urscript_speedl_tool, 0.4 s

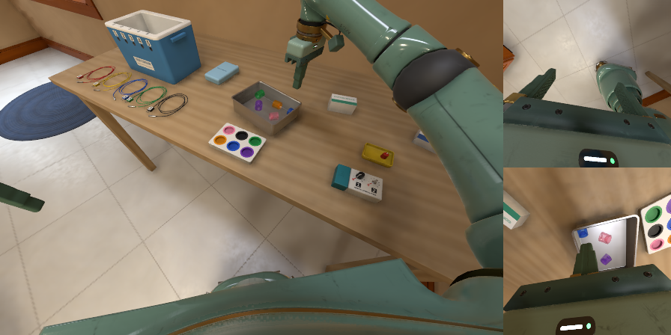R 141 292 501, -1 100 -1, -71 -1 -71, 0. L -444 282 98, 0 100 -1, 99 0 16, 110. Camera 428, 0 84 55, 100 0 0

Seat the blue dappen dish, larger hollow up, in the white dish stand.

speedl(in_tool([-0.077, -0.006, 0.039, 0.00, 0.01, 0.02]), a=5) # right
rq_move(255) # right
speedl(in_tool([0.000, 0.000, 0.000, 0.00, 0.00, 0.00]), a=5) # left
rq_move(0) # left
